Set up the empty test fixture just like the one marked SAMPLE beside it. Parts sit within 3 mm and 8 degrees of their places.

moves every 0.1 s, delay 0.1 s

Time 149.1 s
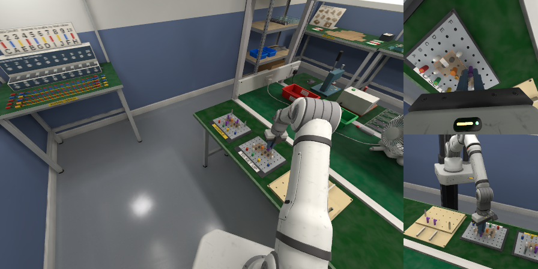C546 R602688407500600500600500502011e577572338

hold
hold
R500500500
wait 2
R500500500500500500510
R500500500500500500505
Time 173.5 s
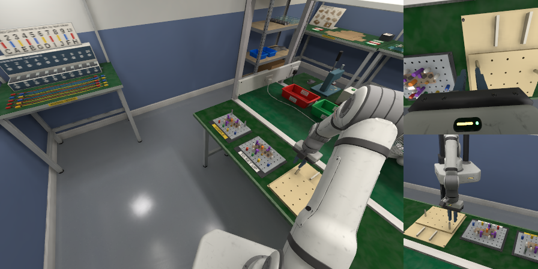C546 R627679370500600501552500414021e591553317

R505506493
hold
R500503500
hold
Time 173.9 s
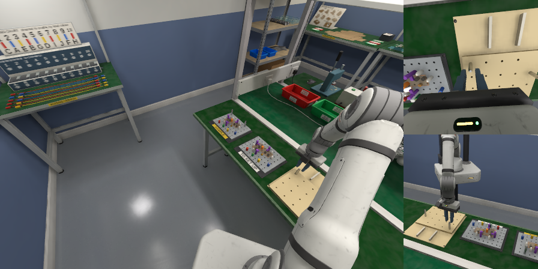C546 R628681368500600500552500414021e592553317

hold
hold
R500501500
R500504500
R500509500
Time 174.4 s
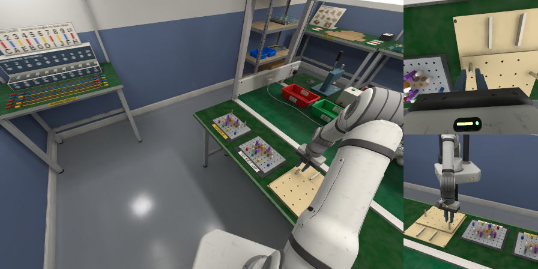C546 R628682368500600500552500414021e593554317

R500512500
R500512500
R500511500
R500508500
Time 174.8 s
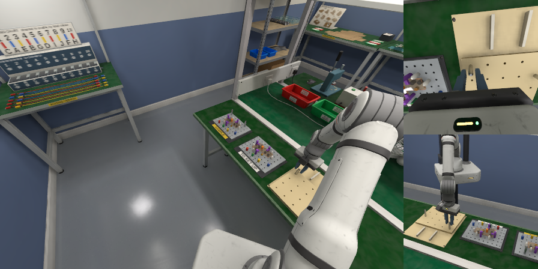C546 R628687368500600500552500414021e594557319

R500505500
R500502500
hold
R500500500500500500479
hold
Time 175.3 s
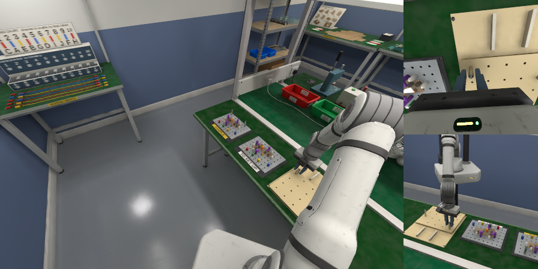C546 R628688368500600500552500414021e594558320

hold
hold
hold
hold
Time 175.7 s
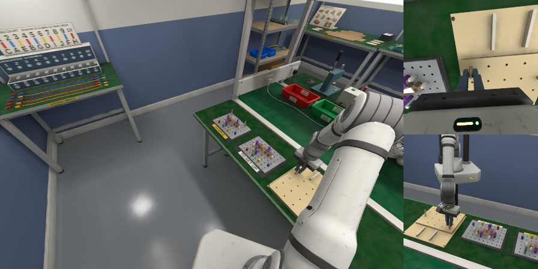C546 R628688368500600500552500414011e594558320

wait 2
R500497500
R500493500
R500488500
R499485501
R496484507
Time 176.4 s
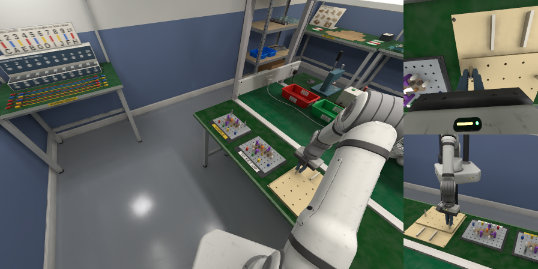C546 R628685368500600500552500414011e593555318

R492486514
R486490525
R481494535
R477498542
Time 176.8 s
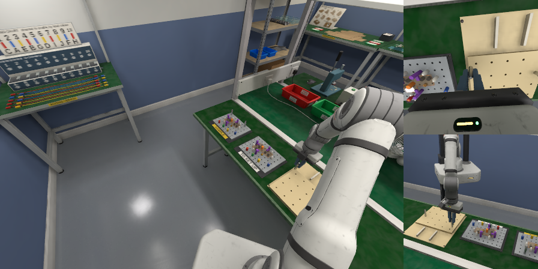C546 R624680375500600500552500414011e589555321

R476500545
R476500546
R475500546
R475500546
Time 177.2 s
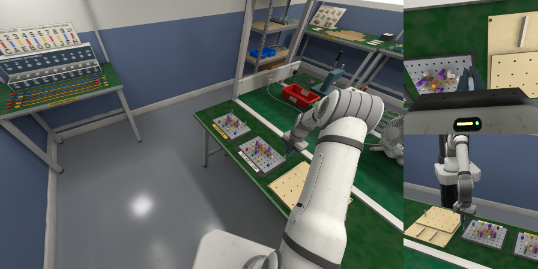C546 R615680393500600500552500414011e583563330

R475500546
R475500546
R475500546
R476500546
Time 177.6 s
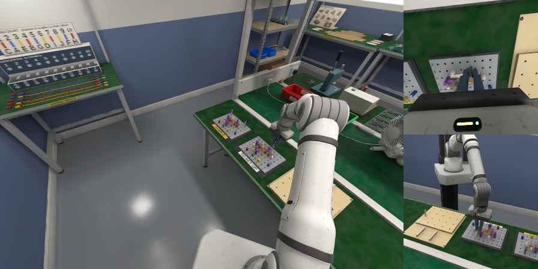C546 R605680412500600500552500414011e577574339

R478502543
R481505536
R485507526
R492507515
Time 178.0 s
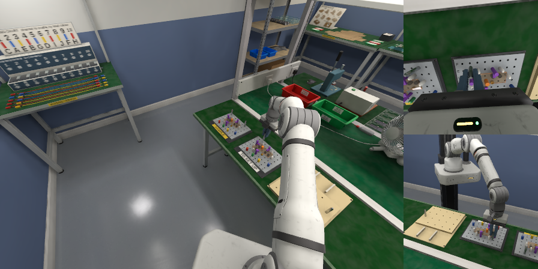C546 R596681428500600500552500414011e572589345

R497507507
R499505502
R499503500
R500501500
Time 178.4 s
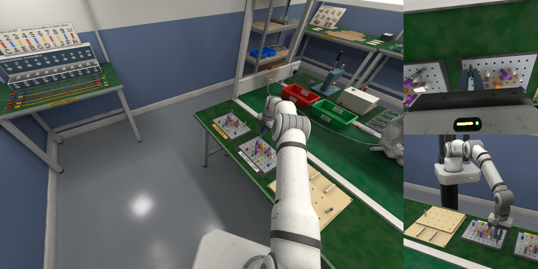C546 R594684431500600500552500414011e572592347

hold
hold
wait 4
R500501500
R500503500
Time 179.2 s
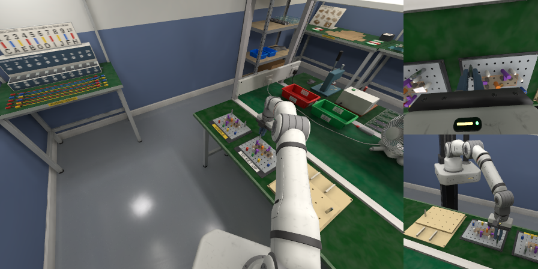C546 R595684431500600500552500414011e572593347

R500504500
R500505500
R500505500
R500505500
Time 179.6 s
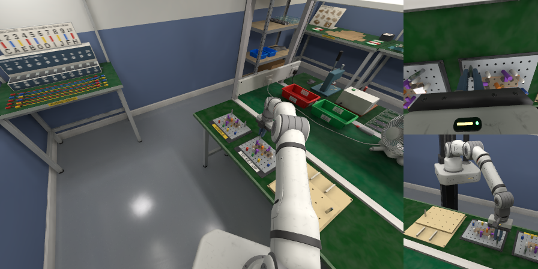C546 R595686431500600500552500414011e572594347

R500505500
R500504500
hold
hold
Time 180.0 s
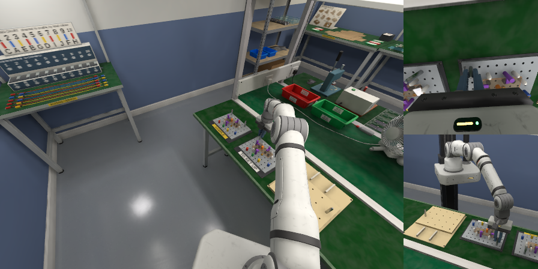C546 R595688431500600500552500414011e572596347

hold
R499500499500500500510
R499500499500500500505
hold
hold
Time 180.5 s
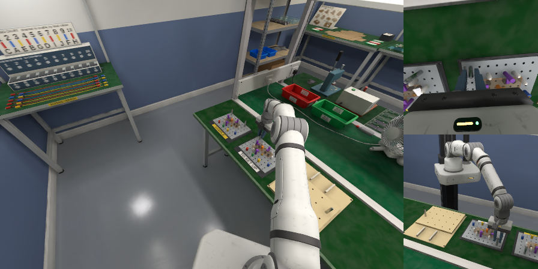C546 R595688431500600500552500414021e572595347

hold
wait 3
R500497500
R500493500
R500488500
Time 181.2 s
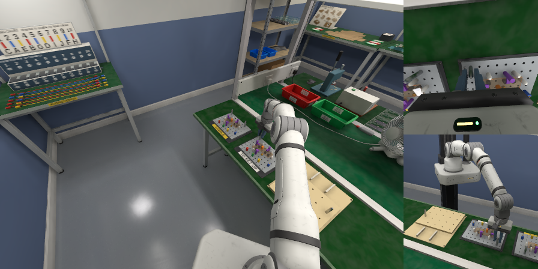C546 R595688431500600500552500414016e572595347

R500484500
R501481500
R501481498
R503485491
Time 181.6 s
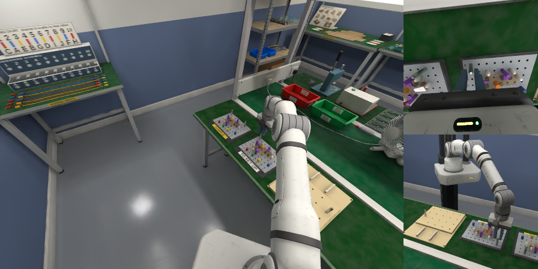C546 R595681431500600500552500415016e572590346

R507488484
R513493471
R518497460
R521499452
